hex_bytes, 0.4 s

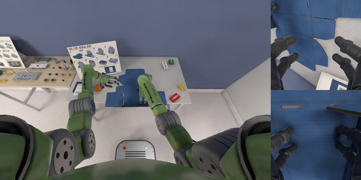R 61 785 412, 0 100 0, 3 0 -100, 77, tips 18 -46 146, 18 47 147, -18 46 147, -18 -46 147. L -183 718 516, 57 80 17, -82 56 9, 66, tips 18 41 147, 18 -41 147, -18 -41 147, -18 41 147. Base. Head 0 58. Camera 802, 0 85 53, 100 0 0

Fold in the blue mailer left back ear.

7FB80E7CEA0881480C83780080080080080080080080080080080080083E8D293F80A8037F67A5800800800800800800800800800800800800800800800800800
